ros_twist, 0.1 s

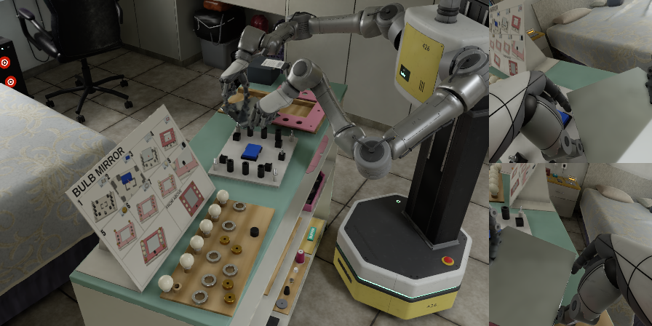R 696 -202 904, -7 29 -96, 97 25 1, 39, tips 12 12 134, 15 88 135, 7 47 77, -11 43 68. L 658 -37 903, 12 -31 -94, -95 -32 -2, 32, tips 13 -18 134, 16 -84 135, 7 -47 80, -11 -43 71. Base. Camera 1080 1280 1740, -22 -78 -59, -96 27 -1

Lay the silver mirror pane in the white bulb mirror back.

right_twist: {linear: {x: 0.075, y: 0.138, z: 0.000}, angular: {x: -0.01, y: 0.02, z: 0.59}}
right_gripper: {position: 0.036}
right_thumb: {thumb_x: 0.000, thumb_y: 0.000, thumb_z: 0.000}
right_index: {index_x: 0.000, index_y: 0.000, index_z: 0.000}
right_middle: {middle_x: 0.000, middle_y: 0.000, middle_z: 0.000}
right_ring: {ring_x: 0.000, ring_y: 0.000, ring_z: 0.000}
left_twist: {linear: {x: -0.017, y: 0.109, z: 0.000}, angular: {x: -0.01, y: 0.04, z: 0.56}}
left_gripper: {position: 0.030}
left_thumb: {thumb_x: 0.000, thumb_y: 0.000, thumb_z: 0.000}
left_index: {index_x: 0.000, index_y: 0.000, index_z: 0.000}
left_middle: {middle_x: 0.000, middle_y: 0.000, middle_z: 0.000}
left_ring: {ring_x: 0.000, ring_y: 0.000, ring_z: 0.000}
cmd_vel: {linear: {x: 0.000, y: 0.000}, angular: {z: 0.00}}
